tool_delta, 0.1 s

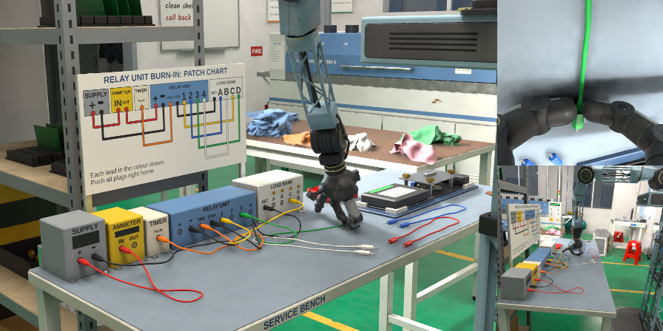R 278 564 1813, 24 95 22, -37 -12 92, 5, tips 0 -16 158, 30 125 157, 0 12 161, -30 125 157. Base. Camera 571, 0 21 98, 100 1 0

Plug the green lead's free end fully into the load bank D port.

R501500502500500500495t500505497i500494505m500489493r500494505 B500500500
